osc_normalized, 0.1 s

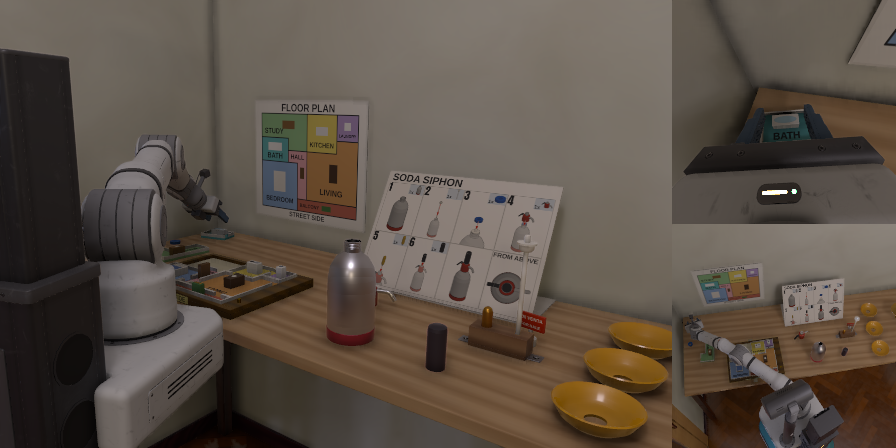R 918 305 66, 81 -8 -58, -9 -100 1, 56. Base. Camera -632 -532 422, 94 26 -21, 27 -96 2

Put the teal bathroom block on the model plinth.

[0.001, 0.002, -0.009, 0.000, -0.004, -0.003, -0.02, 0.000, 0.000, 0.000]
